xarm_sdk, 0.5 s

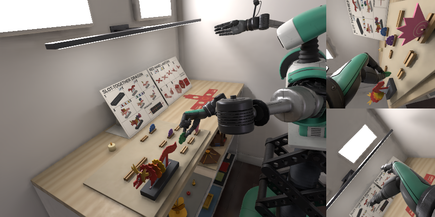R 469 -229 492, 82 56 -14, 56 -83 -2, 96, tips 15 -12 123, 21 106 124, 4 106 125, -13 107 122, -28 104 102. L 478 277 90, 15 74 -65, -99 9 -13, 0, tips 15 -38 125, 17 -51 125, 6 -44 68, -9 -40 61, -21 -39 55. Base. Camera 155 942 580, 49 -76 -43, -86 -50 -10
right.set_servo_cartesian([469.5, -229.5, 491.6, -169.8, -81.9, 24.2])
right.set_gripper_position(850)
right.move_thumb(14.9, -12.0, 123.1)
right.move_index(21.1, 105.6, 124.2)
right.move_middle(3.9, 106.3, 125.3)
right.move_ring(-12.5, 106.7, 121.6)
right.move_little(-28.1, 104.4, 102.2)
left.set_servo_cartesian([478.4, 277.1, 89.9, -169.1, 48.5, -86.9])
left.set_gripper_position(0)
left.move_thumb(14.7, -38.3, 125.3)
left.move_index(16.7, -51.1, 125.4)
left.move_middle(6.1, -43.5, 68.5)
left.move_ring(-9.5, -39.9, 61.1)
left.move_little(-21.1, -39.4, 54.7)
base.move(0.0, 0.0, 0.0)

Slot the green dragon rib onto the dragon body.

right.set_servo_cartesian([468.8, -229.1, 491.8, -170.0, -81.9, 24.3])
left.set_servo_cartesian([499.0, 280.0, 153.2, -169.2, 48.5, -107.3])
left.move_thumb(16.0, -49.9, 121.8)
left.move_index(17.6, -45.8, 123.6)
left.move_middle(6.1, -44.6, 64.8)
left.move_ring(-10.4, -40.9, 58.5)
left.move_little(-21.2, -40.5, 52.1)
base.move(-0.1, 0.1, 0.0)
